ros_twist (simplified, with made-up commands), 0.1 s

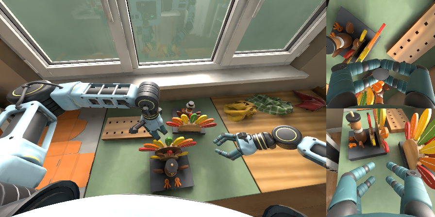R 323 -231 134, 2 73 -69, 100 -1 2, 23, tips 19 -20 131, 19 20 131, -19 20 131, -19 -20 131. L 351 71 187, 1 0 -100, 66 75 1, 0, tips 19 7 105, 19 -8 106, -19 -11 108, -19 11 108. Base. Camera 128 6 632, 62 6 -78, 9 -100 0

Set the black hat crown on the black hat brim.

right_twist: {linear: {x: 0.000, y: 0.000, z: 0.000}, angular: {x: 0.00, y: 0.00, z: 0.00}}
right_gripper: {position: 0.023}
right_thumb: {thumb_x: 0.000, thumb_y: 0.000, thumb_z: 0.000}
right_index: {index_x: 0.000, index_y: 0.000, index_z: 0.000}
right_middle: {middle_x: 0.000, middle_y: 0.000, middle_z: 0.000}
right_ring: {ring_x: 0.000, ring_y: 0.000, ring_z: 0.000}
left_twist: {linear: {x: -0.197, y: -0.148, z: 0.104}, angular: {x: 0.00, y: -0.01, z: -0.38}}
left_gripper: {position: 0.000}
left_thumb: {thumb_x: 0.000, thumb_y: 0.000, thumb_z: 0.000}
left_index: {index_x: 0.000, index_y: 0.000, index_z: 0.000}
left_middle: {middle_x: 0.000, middle_y: 0.000, middle_z: 0.000}
left_ring: {ring_x: 0.000, ring_y: 0.000, ring_z: 0.000}
cmd_vel: {linear: {x: 0.000, y: 0.000}, angular: {z: 0.00}}
